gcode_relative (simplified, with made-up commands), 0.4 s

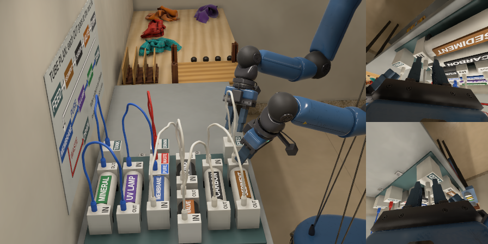R 571 27 107, 31 39 -87, -77 64 1, 29. L 592 196 108, 28 -41 -87, 82 58 -1, 29. Base. Camera 969 1288 848, -16 -86 -48, -98 20 -3

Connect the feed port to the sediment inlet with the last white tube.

T1 G91 G1 X-49.2 Y-38.9 Z28.5
T2 G91 G1 X-45.0 Y46.0 Z29.3 A0.4 B-1.6 C0.6 S29.2
